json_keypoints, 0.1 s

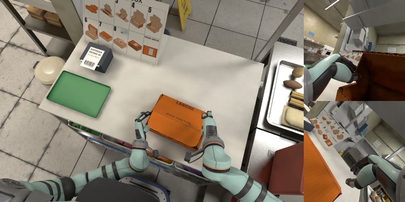R 459 -171 204, 41 11 -90, 87 24 43, 22, tips 13 22 104, 18 56 105, 3 56 105. L 450 33 103, 93 -28 -22, -36 -78 -51, 0, tips 15 -32 105, 18 -47 107, 3 -42 104. Base. Camera 182 -88 978, 35 15 -93, 36 -93 -2
{"right": {"points": [408.9, -184.0, 312.7, 440.4, -176.0, 195.3, 476.8, -165.9, 213.2], "thumb": [12.7, 21.8, 104.3], "index": [17.7, 56.3, 105.4], "middle": [3.0, 56.3, 105.4]}, "left": {"points": [338.5, 67.0, 130.0, 446.8, 25.1, 98.1, 454.0, 40.7, 108.2], "thumb": [15.2, -32.1, 104.8], "index": [18.0, -47.1, 106.5], "middle": [3.3, -42.2, 103.5]}, "base": [0.0, 0.0, 0.000]}

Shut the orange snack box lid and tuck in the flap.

{"right": {"points": [411.0, -164.6, 314.2, 434.9, -158.0, 194.6, 475.6, -148.5, 211.8], "thumb": [12.7, 19.8, 104.3], "index": [17.7, 59.3, 105.4], "middle": [3.0, 59.3, 105.4]}, "left": {"points": [338.7, 66.5, 129.4, 446.9, 24.4, 97.6, 454.1, 40.0, 107.8], "thumb": [9.8, -41.1, 101.7], "index": [17.3, -37.1, 102.8], "middle": [3.3, -42.5, 103.7]}}
